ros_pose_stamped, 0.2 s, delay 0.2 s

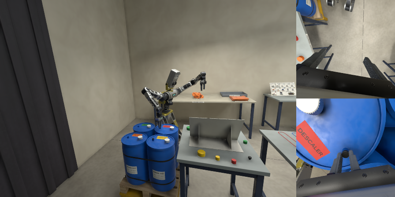R 165 -500 32, 0 0 -100, 1 -100 0, 20. L 470 168 385, 0 0 -100, 0 100 0, 110. Base. Camera 1014 -1753 712, -61 76 -21, 79 61 -8
right_pose: {position: {x: 0.1650, y: -0.5002, z: 0.0318}, orientation: {x: 1.000, y: 0.006, z: 0.000, w: 0.002}}
right_gripper: {position: 0.0204}
left_pose: {position: {x: 0.4696, y: 0.1680, z: 0.3849}, orientation: {x: 0.000, y: 1.000, z: 0.000, w: 0.001}}
left_gripper: {position: 0.1100}
base: {forward: 0.0000, left: 0.0000, turn_left: 0.000}

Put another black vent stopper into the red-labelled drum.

right_pose: {position: {x: 0.1651, y: -0.5002, z: 0.0328}, orientation: {x: 1.000, y: 0.007, z: 0.001, w: 0.002}}
right_gripper: {position: 0.0424}
left_pose: {position: {x: 0.4695, y: 0.1680, z: 0.3855}, orientation: {x: 0.000, y: 1.000, z: 0.001, w: 0.001}}
base: {forward: 0.0002, left: 0.0001, turn_left: 0.000}
